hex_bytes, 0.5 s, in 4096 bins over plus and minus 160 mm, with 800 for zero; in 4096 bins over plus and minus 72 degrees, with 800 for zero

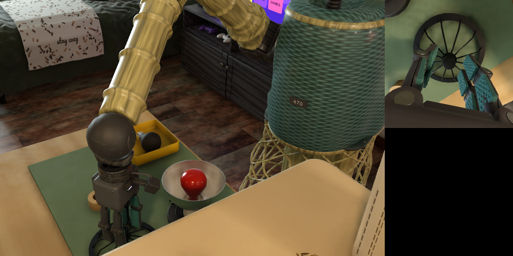R -141 652 623, 0 100 1, -42 1 -91, 48. Camera 731, 1 54 84, 100 -1 0

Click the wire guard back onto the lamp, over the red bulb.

80580083C800800800EE9
